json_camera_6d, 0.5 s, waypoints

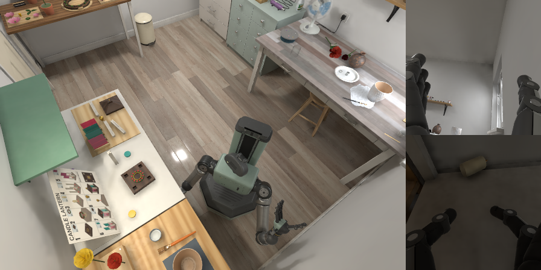R -556 795 1785, -76 65 8, -56 -71 43, 49, tips 0 -34 145, 23 102 129, 0 32 146, -23 102 129. L 471 421 1170, 29 -79 -54, 64 58 -50, 126, tips 0 76 145, 23 -74 147, 0 -74 147, -23 -74 147. Base. Camera 2105, 3 -53 -84
{"right": {"position": [-0.556, 0.795, 1.785], "rotation": [-0.335, -0.283, -0.899, -0.557, -0.710, 0.431], "gripper": 0.049, "thumb": [0.000, -0.034, 0.145], "index": [0.023, 0.102, 0.129], "middle": [0.000, 0.032, 0.146], "ring": [-0.023, 0.102, 0.129]}, "left": {"position": [0.471, 0.421, 1.170], "rotation": [-0.707, 0.200, -0.678, 0.644, 0.577, -0.502], "gripper": 0.126, "thumb": [0.000, 0.076, 0.145], "index": [0.023, -0.074, 0.147], "middle": [0.000, -0.074, 0.147], "ring": [-0.023, -0.074, 0.147]}, "base": [0.000, 0.000, 0.000]}

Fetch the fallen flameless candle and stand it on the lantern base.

{"right": {"position": [-0.556, 0.795, 1.786], "rotation": [-0.335, -0.283, -0.899, -0.557, -0.710, 0.431], "gripper": 0.049, "thumb": [0.000, -0.034, 0.144], "index": [0.023, 0.103, 0.130], "middle": [0.000, 0.032, 0.146], "ring": [-0.023, 0.102, 0.129]}, "left": {"position": [0.470, 0.421, 1.170], "rotation": [-0.707, 0.200, -0.678, 0.644, 0.577, -0.502], "gripper": 0.126, "thumb": [0.000, 0.076, 0.145], "index": [0.023, -0.074, 0.147], "middle": [0.000, -0.074, 0.147], "ring": [-0.023, -0.074, 0.147]}, "base": [0.082, -0.049, 0.002]}
